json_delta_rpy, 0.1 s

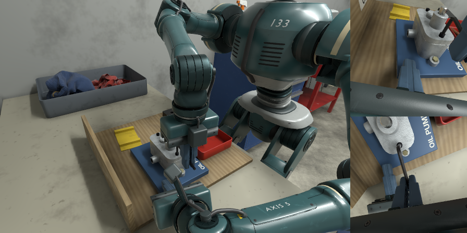R 464 133 112, -2 1 -100, -98 17 2, 4. L 510 114 42, -18 -88 -44, -98 21 -2, 0. Base. Camera 675 396 432, -47 -72 -51, -84 55 1

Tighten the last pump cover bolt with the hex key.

{"right": {"position": {"x": -0.2, "y": -0.1, "z": 0.8}, "rotation": {"roll": -0.2, "pitch": -0.1, "yaw": 0.6}, "grip": 0.00}}
